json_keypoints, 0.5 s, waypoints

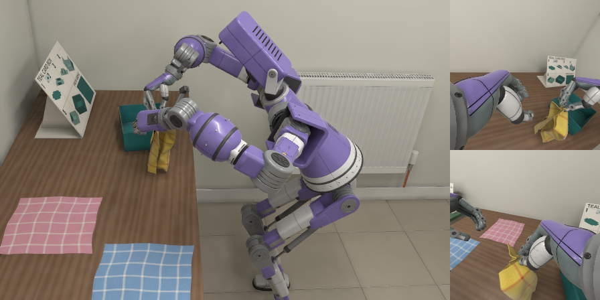R 542 61 271, 0 50 -87, 100 0 0, 0, tips 12 33 124, 21 47 125, 5 51 126, -13 48 122. L 549 197 300, -5 -72 -69, -100 7 0, 31, tips 15 -25 124, 21 -71 125, 4 -71 125, -13 -71 121. Base. Camera 491 1516 1051, -11 -84 -54, -99 10 6
{"right": {"points": [542.0, 0.8, 375.3, 531.9, 60.8, 271.4, 552.3, 60.9, 271.5], "thumb": [12.5, 33.5, 124.1], "index": [21.5, 47.0, 124.6], "middle": [5.1, 50.8, 125.9], "ring": [-12.7, 47.7, 121.8]}, "left": {"points": [555.4, 283.8, 382.8, 523.5, 199.1, 300.0, 574.4, 195.4, 299.9], "thumb": [15.3, -25.1, 123.9], "index": [21.0, -70.9, 124.9], "middle": [4.3, -71.3, 125.1], "ring": [-12.6, -71.1, 121.4]}, "base": [0.0, 0.0, 0.000]}

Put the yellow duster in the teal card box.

{"right": {"points": [542.1, 0.5, 375.2, 532.2, 60.5, 271.2, 552.2, 60.6, 271.3], "thumb": [18.6, 66.7, 109.2], "index": [18.3, 28.8, 115.5], "middle": [5.0, 40.2, 120.1], "ring": [-12.4, 46.8, 121.2]}, "left": {"points": [600.4, 237.2, 378.3, 543.7, 157.9, 303.6, 591.9, 140.2, 303.6], "thumb": [14.7, -23.4, 124.3], "index": [21.0, -70.2, 125.9], "middle": [4.3, -69.4, 124.8], "ring": [-12.6, -70.7, 121.5]}, "base": [0.0, 0.2, 0.000]}
